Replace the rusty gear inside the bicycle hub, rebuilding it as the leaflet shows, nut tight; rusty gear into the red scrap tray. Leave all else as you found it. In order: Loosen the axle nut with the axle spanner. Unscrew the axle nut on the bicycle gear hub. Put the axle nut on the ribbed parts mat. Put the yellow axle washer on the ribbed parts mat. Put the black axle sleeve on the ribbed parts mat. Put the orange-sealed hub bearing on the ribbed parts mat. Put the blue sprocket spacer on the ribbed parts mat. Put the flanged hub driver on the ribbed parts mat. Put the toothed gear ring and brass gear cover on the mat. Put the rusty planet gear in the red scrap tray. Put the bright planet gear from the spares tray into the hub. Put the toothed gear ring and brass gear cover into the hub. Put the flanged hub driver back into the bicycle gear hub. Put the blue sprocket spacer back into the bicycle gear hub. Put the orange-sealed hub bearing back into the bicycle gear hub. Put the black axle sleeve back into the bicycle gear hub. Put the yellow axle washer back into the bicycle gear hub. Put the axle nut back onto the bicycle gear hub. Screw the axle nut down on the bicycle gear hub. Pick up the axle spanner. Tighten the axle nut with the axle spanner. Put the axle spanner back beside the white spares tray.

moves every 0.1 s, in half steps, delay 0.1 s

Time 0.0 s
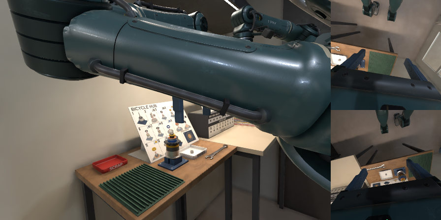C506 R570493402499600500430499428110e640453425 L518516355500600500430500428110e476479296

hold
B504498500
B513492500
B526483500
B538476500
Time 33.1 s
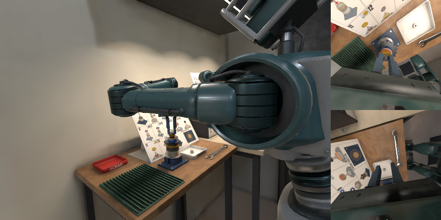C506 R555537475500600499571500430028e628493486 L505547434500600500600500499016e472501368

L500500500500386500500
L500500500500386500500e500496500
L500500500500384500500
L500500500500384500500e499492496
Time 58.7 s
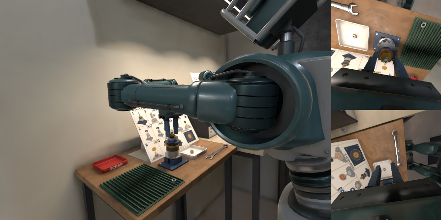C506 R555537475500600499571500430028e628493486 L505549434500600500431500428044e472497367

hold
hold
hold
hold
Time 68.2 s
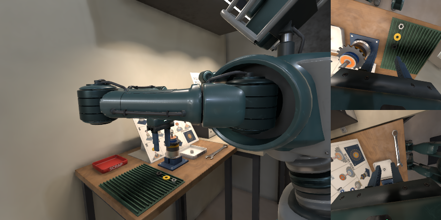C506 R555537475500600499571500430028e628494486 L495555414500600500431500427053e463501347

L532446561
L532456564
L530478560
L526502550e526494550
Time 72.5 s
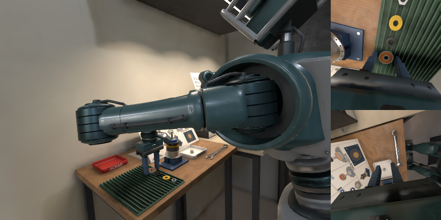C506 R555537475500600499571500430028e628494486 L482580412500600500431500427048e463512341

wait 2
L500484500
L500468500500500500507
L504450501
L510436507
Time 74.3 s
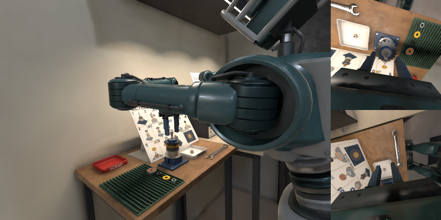C506 R555537475500600499571500430028e628494486 L505549434500600500431500428055e472498367

L499522501
L499512501
hold
hold
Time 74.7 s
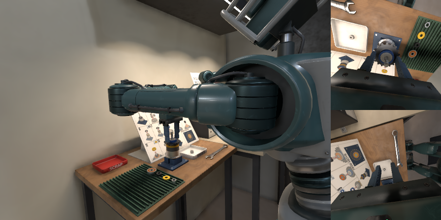C506 R555537475500600499571500430028e628494486 L505555434500600500431500428055e472501367

L499500499500500500475
hold
hold
hold
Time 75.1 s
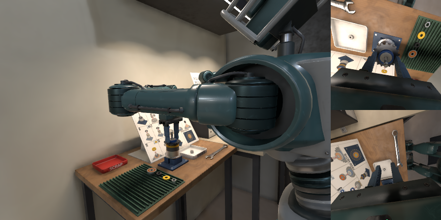C506 R555537475500600499571500430028e628494486 L505555434500600500431500428045e472501367

hold
hold
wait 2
L500488500
L501474499e501482501
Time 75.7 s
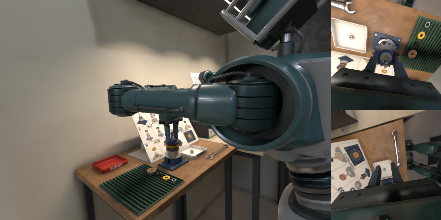C506 R555537475500600499571500430028e628494486 L505555434500600500431500428041e472501367

L503464500e501472499
L501458501e501478499
L500456500e503480500
L496456499
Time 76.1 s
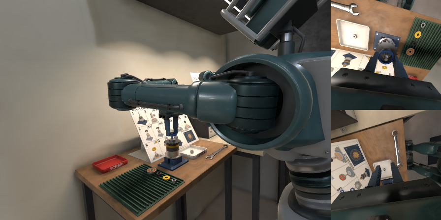C506 R555537475500600499571500430028e628494486 L505547434500600500431500428041e472497367

L480468491
L461482485
L439510478
L427534474
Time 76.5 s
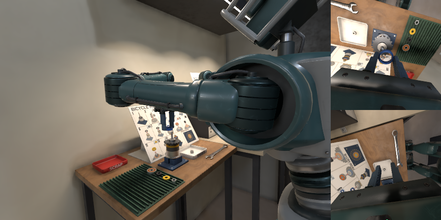C506 R555537475500600499571500430028e628494486 L499541432500600500431500428041e471494364

L425552472
L431558475
L435566477e483528460
L441570480e488526467
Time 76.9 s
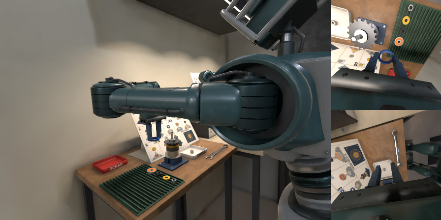C506 R555537475500600499571500430028e628494486 L484553426500600500431500428041e466500355

L448576481
L456580484
L470576490
L482568493
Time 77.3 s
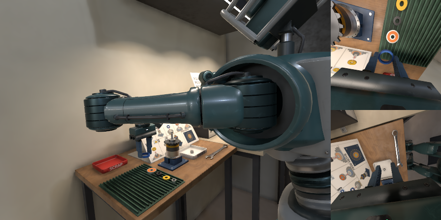C506 R555537475500600499571500430028e628494486 L474569422500600500431500428041e464507349

L492552497
L499536501
L501522501
L500510500500500500510
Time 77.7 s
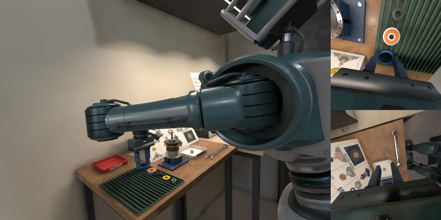C506 R555537475500600499571500430028e628494486 L472579422500600500431500428041e464513348

L500504500500498500509
hold
hold
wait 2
L500484500
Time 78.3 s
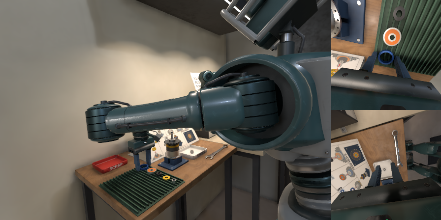C506 R555537475500600499571500430028e628494486 L472580422500600500431500427050e464513349

L501466499500502500495e497478497
L506448500e497472497
L513436504e499470501
L525428509e501466513
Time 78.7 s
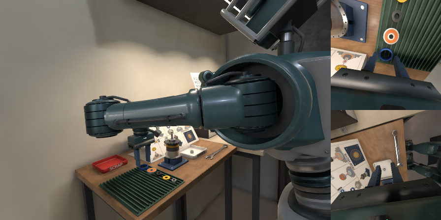C506 R555537475500600499571500430028e628493486 L473574422500600500431500428045e464510348

L537424515e505464520
L548424517e507466521
L556430520e511468531
L562436523e515468538
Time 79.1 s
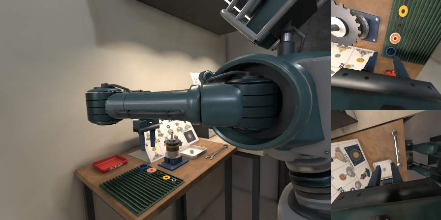C506 R555537475500600499571500430028e628493486 L480558425500600500431500428045e465503351

L566442525e518472541
L569448525e519474540
L572456525e524474544
L566478525e522486540
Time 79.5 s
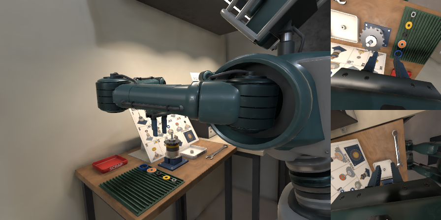C506 R555537475500600499571500430028e628493486 L494545430500600500431500428045e468496360

L555504522e521498538
L531538512
L510560504
L500558500
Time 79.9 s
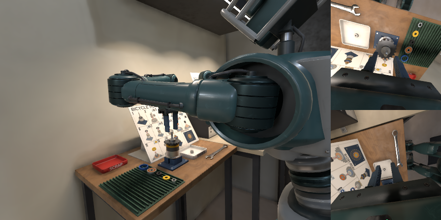C506 R555537475500600499571500430028e628493486 L505545434500600500431500428045e472496367

L499540499
L500522500
L499510501
L499504501
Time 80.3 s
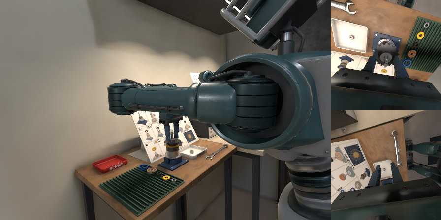C506 R555537475500600499571500430028e628493486 L505555434500600500431500428045e472501367

hold
L500500500500500500476
hold
hold
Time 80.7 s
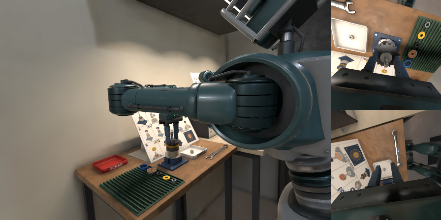C506 R555537475500600499571500430028e628493486 L505555434500600500431500428041e472501367

hold
hold
hold
L500488500
L500474500
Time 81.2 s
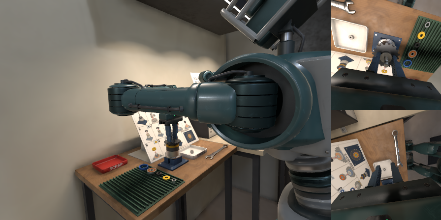C506 R555537475500600499571500430028e628493486 L505555434500600500431500428031e472501367

L500456500
L501442499
L501436499
L500440497e504466499
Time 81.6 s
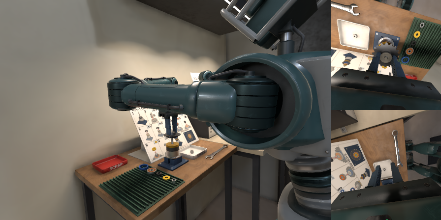C506 R555537475500600499571500430028e628493486 L505545434500600500431500428031e472497367

L489456480e495472483
L479474459e481486460
L465496436e468502436
L456518420e464514420
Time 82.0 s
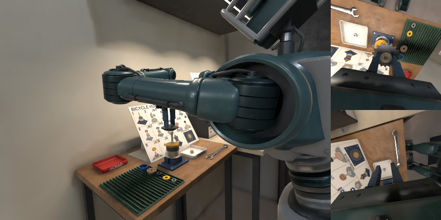C506 R555537475500600499571500430028e628493486 L502537428500600500431500428031e471492363

L454532416e464524409
L456540418e470528406
L457546419e478526409
L458550420e484528406
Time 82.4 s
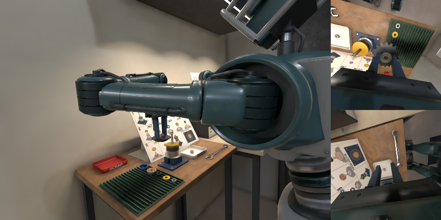C506 R555537475500600499571500430028e628493486 L492545410500600500431500428031e463496344

L458556423e491528408
L460562427e498526415
L464570435
L469574443
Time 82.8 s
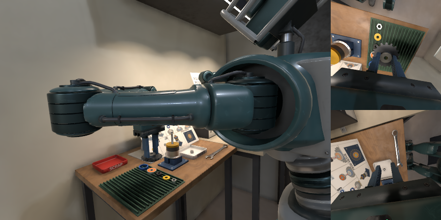C506 R555537475500600499571500430028e628494486 L484558394500600500431500428031e461502325

L478572460
L486564477
L494550491
L499534499
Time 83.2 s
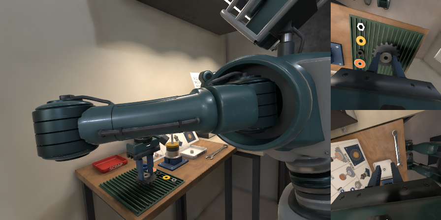C506 R555537475500600499571500430028e628494486 L480573386500600500431500428031e462509314

L500520500
L500510500500500500510
L500502500500500500509
hold
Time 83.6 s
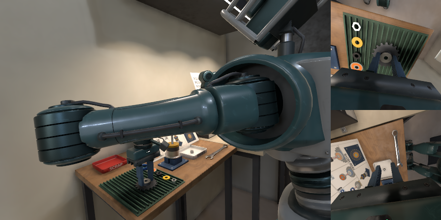C506 R555537475500600499571500430028e628494486 L480577386500600500431500428036e462511314

hold
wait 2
L501484501
L501468501500500500533
L504450507
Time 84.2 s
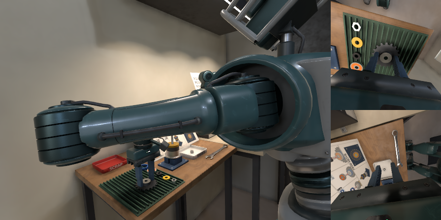C506 R555537475500600499571500430028e628494486 L480576386500600500431500428040e462511314

L511440517
L519434537e493470541
L529432553e492468564
L535436564e496470576
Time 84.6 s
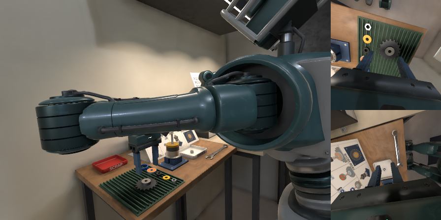C506 R555537475500600500571500430028e628494486 L482563390500600500431500428071e462506319

L537444570
L540448573
L542452577
L542460577
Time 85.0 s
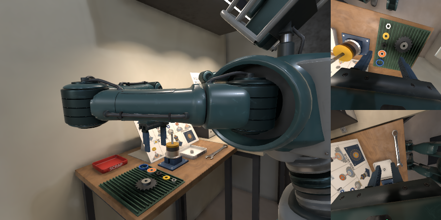C506 R555537475500600499571500430028e628494486 L490551405500600500431500428073e462500336

L543464578
L544470580
L544476580e533478580
L537492570
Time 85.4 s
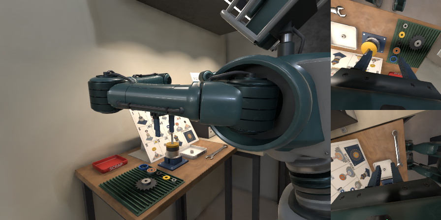C506 R555537475500600500571500430028e628494486 L499543422500600499431500428073e467496356

L529514555
L514544531
L504566510
L499576501
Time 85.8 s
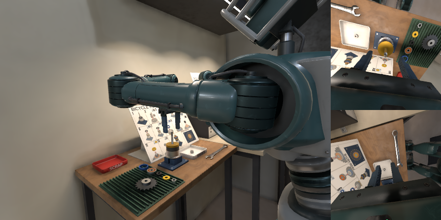C506 R555537475500600499571500430028e628493486 L505546434500600499431499428073e472496367

L500574500
L500560500
L499540499
L499522499
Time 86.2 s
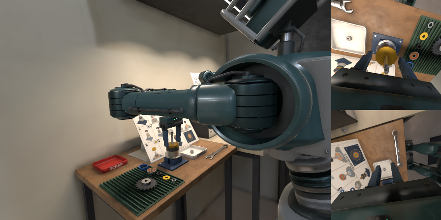C506 R555537475500600499571500430028e628493486 L505561434500600500431500428073e472504368

L500512500
hold
hold
L500500500500500500476
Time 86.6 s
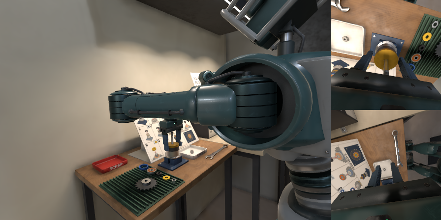C506 R555537475500600499571500430028e628493486 L505564434500600500431500428073e472506367

hold
hold
hold
hold
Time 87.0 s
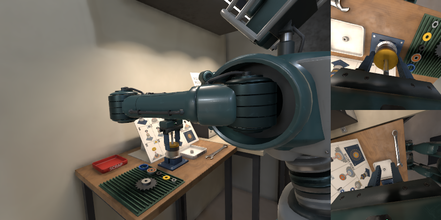C506 R555537475500600499571500430028e628493486 L505564434500600500431500428059e472506367

hold
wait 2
L500488500e499488499
L500474500e500482500
Re500500500 L500454500e499474499
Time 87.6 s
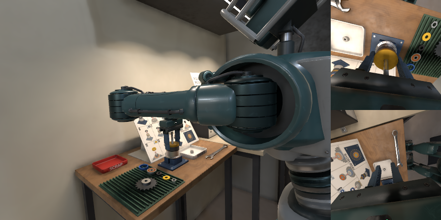C506 R555537475500600499571500430028e628493486 L505563434500600500431500428059e472505367

L500442500e499472496
L500436500e501466499
L500438500
L500438500
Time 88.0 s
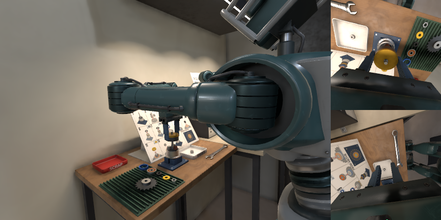C506 R555537475500600499571500430028e628494486 L505551434500600500431500428059e472499367

L497440497
L483454486
L462474473
L440498456
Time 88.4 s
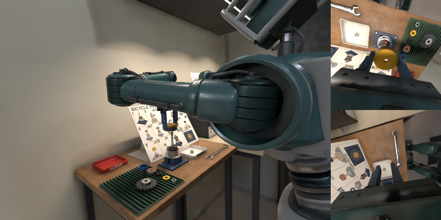C506 R555537475500600499571500430028e628494486 L503540432500600500431500428059e472494366

L423516444
L417532441e467520420
L417540441e473522421
L420544444500500500500e480522428
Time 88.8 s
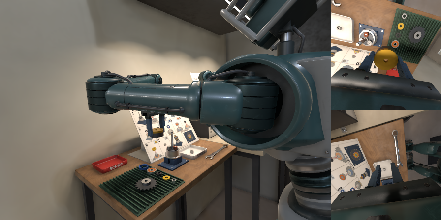C506 R555537475500600499571500430028e628494486 L486545421500600500431500428059e465497352

L423550444e484526426
L426556447e489522435
L430562448
L434570453
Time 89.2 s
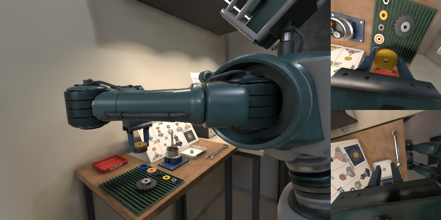C506 R555537475500600499571500430028e628494486 L470556409500600500431500428059e461502336

L442574458
L459572470
L478564486
L490550496
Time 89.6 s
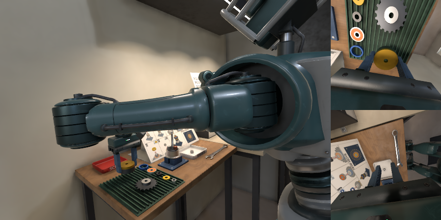C506 R555537475500600499571500430028e628494486 L460572401500600500431500428059e461509327

L499534499
L500518500
L500510500500498500510
L500502500500498500509
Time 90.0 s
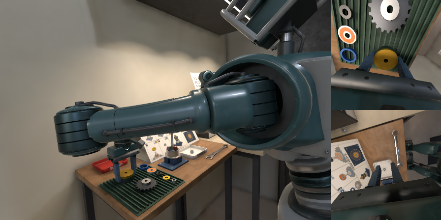C506 R555537475500600499571500430028e628494486 L459579400500600500431500428060e461512327

L500500500500500500500
L500500500
hold
hold
L501476499
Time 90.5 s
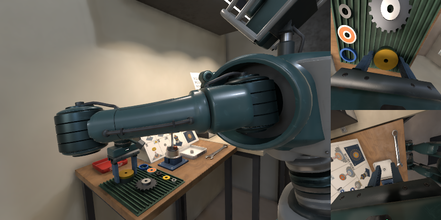C506 R555537475500600499571500430028e628494486 L459579400500600500431500428068e461512327

L503454500500500500460
L504446501500500500460e499474499
L510446504500500500462e499474504
L527432519e498472516
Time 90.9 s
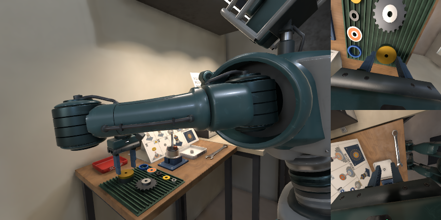C506 R555537475500600500571500430028e628493486 L459570401500600500431500427051e461509326

L549422530e497470531
Re499498499 L567422540e501466547
L576434546
L583444550
